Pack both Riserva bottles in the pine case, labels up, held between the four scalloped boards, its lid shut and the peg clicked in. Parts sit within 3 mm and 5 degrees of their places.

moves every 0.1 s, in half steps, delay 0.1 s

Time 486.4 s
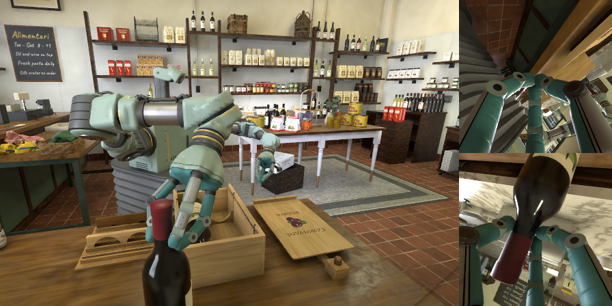C515 R481556330475571434594500465021t500462647i507505647m492505646e427518384 L537605511471557423587481454000t500507647i507496647m494496648e527565621

R497476500t500514496i487491490m514492491 Lt500496498
R497460500t500526491i474484478m527485479
R498446501t500534485i468481467m533481469
R498434504497500500500m530482470
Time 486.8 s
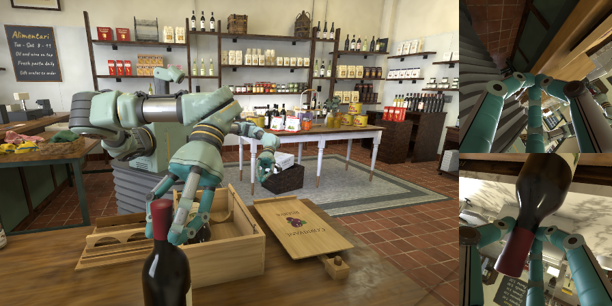C515 R481553329475571434594500465016t500464647i506503646m497503644e427516385 L537605511471557423587482454000t500507647i507496647m494496648e527565622

R498436507t500533485i466481467m530482470
R498446510
R499464508
Lm505503497
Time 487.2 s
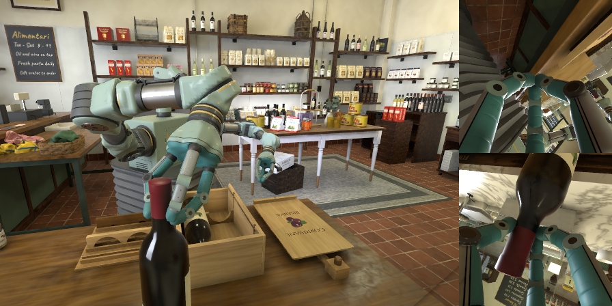C515 R481544329476571434594499465015t500465646i506503646m497503644e427512388 L537605511472557423587481454000t500507647i507496647m494496648e527565622

hold
R498490504 Lm505502497
Lt500497498
hold
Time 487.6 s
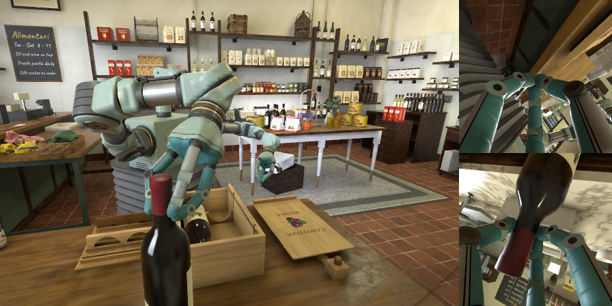C515 R481544329476571434594499465015t500465646i506503646m497503644e428512388 L537605511471557423587481454000t500507647i507496647m494495647e527565622

hold
R498488507 L498498504
R498488507500500503500 L500498506
hold
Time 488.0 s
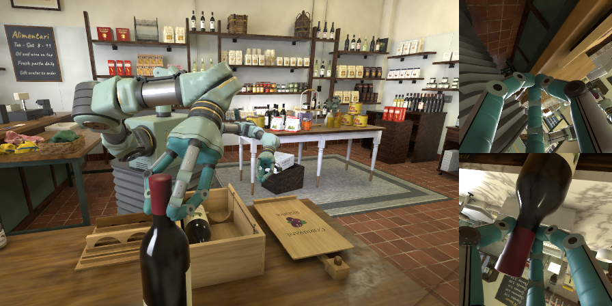C515 R481544329476571434594499465015t500465646i506503646m497503644e428512388 L537605511471557423587481454000t500507646i507496647m494495647e527565622

R498488507
hold
hold
hold
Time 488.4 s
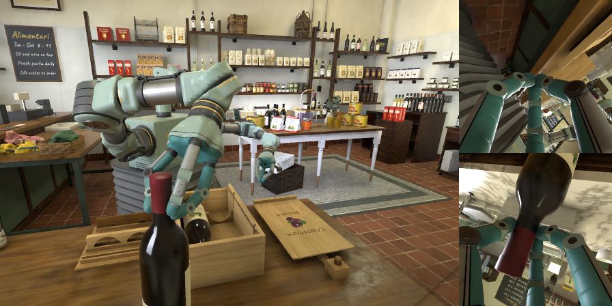C515 R481544329475571434594500465015t500465646i506503646m497503644e428511388 L537605511471557423587481454000t500507646i507496647m494495647e527565622

B500502497
B499507488
B497516474
B495525459
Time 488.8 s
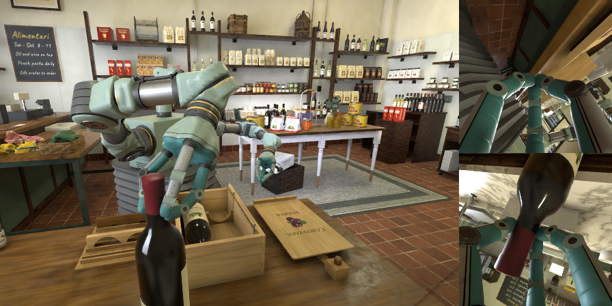C515 R475544329473571435592500461015t500465647i506503646m497503644e424511391 L538605509469557424585482451000t500507646i507496647m494495647e531565621

B494532447
B494538437
B494542431
R501494504 L501498502 B494545427
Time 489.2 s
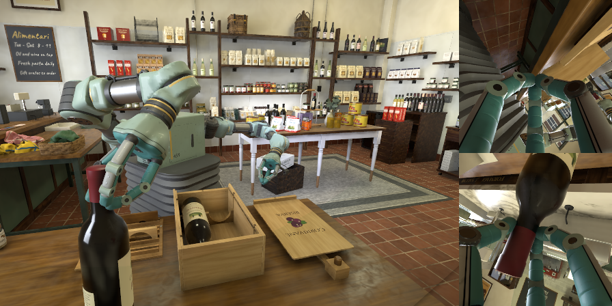C515 R442543341460571442582500443015t500465646i506503646m497503644e407511408 L541605504454557432573481435000t500507646i507496647m494495647e554565615

B494544427
B494542430
B494538436
B494533445
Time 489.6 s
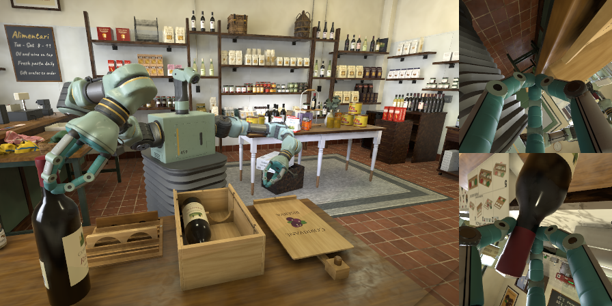C515 R417544355450571450571500429015t500465646i506503646m497503644e392511430 L543605497442557442560481422000t500507646i507496647m494495647e579565602

B495526457
B497518471
Rm529481471 B499509485
hold
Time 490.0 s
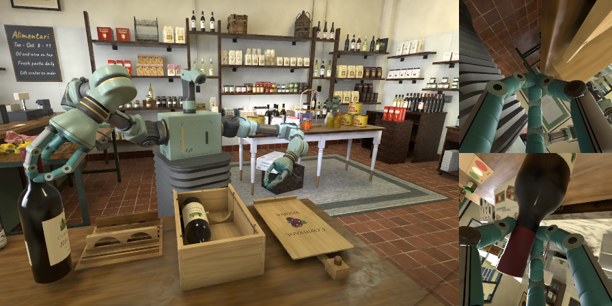C515 R404543365445570455564500423015t500465646i507503646m497503644e387511441 L544605494437557447553481417000t500507646i507496647m494495647e589565595

hold
hold
hold
hold
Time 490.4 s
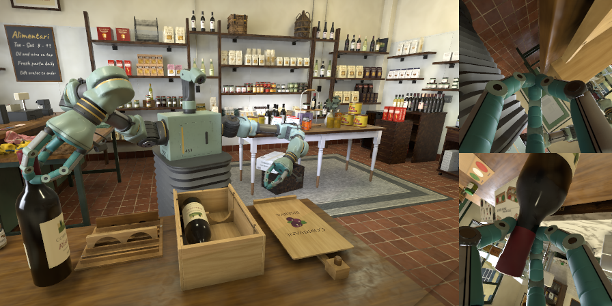C515 R404544364446571455564500423015t500465646i506503646m497503644e387511441 L543605493437557447553481417000t500507646i507496647m494495647e589565595

hold
hold
hold
L500498503
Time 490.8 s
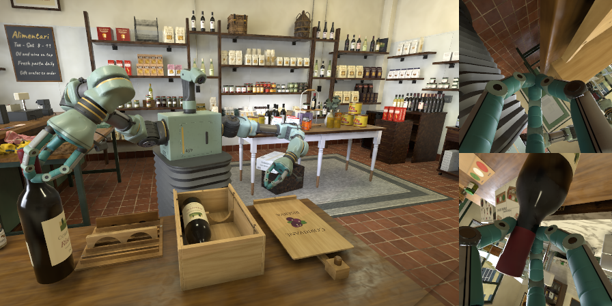C515 R404544364446571455564500423015t500465646i506503646m497503644e387511441 L543605494437557447553481417000t500507646i507496647m494495647e589565595

hold
hold
R509486513501496502500 L493494495501500502500
R521480524501488502500 L485488486504500505500
